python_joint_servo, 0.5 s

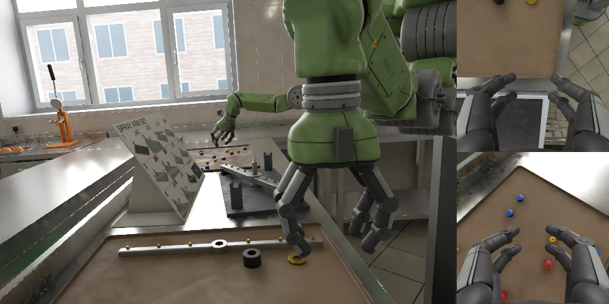R joints 22 43 31 22 149 71 -90, 750 -513 74, 47 -38 -80, -63 -78 0, 42, tips 18 -29 147, 18 29 147, -18 29 147, -18 -29 146. L joints 58 12 79 27 105 165 58, 344 611 149, 0 0 -100, -98 -18 0, 55, tips 19 36 146, 18 -35 146, -18 -36 146, -18 35 146. Torso joints 677. Base. Camera 384 958 327, 21 -96 -20, -98 -20 -7
right.servo_j([0.383, 0.753, 0.537, 0.384, 2.595, 1.242, -1.574])
right.gripper.move(0.042)
right.move_thumb(0.018, -0.029, 0.147)
right.move_index(0.018, 0.029, 0.147)
right.move_middle(-0.018, 0.029, 0.147)
right.move_ring(-0.018, -0.029, 0.146)
left.servo_j([1.004, 0.211, 1.381, 0.472, 1.828, 2.882, 1.004])
left.gripper.move(0.055)
left.move_thumb(0.019, 0.036, 0.146)
left.move_index(0.018, -0.035, 0.146)
left.move_middle(-0.018, -0.036, 0.146)
left.move_ring(-0.018, 0.035, 0.146)
torso.move(0.677)
base.move(0.000, 0.000, 0.000)

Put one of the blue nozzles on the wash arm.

right.servo_j([0.381, 0.747, 0.544, 0.387, 2.591, 1.247, -1.574])
right.move_index(0.018, 0.030, 0.147)
right.move_middle(-0.018, 0.030, 0.147)
left.servo_j([1.006, 0.217, 1.372, 0.475, 1.832, 2.879, 1.004])
left.move_thumb(0.019, 0.035, 0.146)
left.move_ring(-0.018, 0.036, 0.146)
base.move(0.029, -0.138, 0.110)
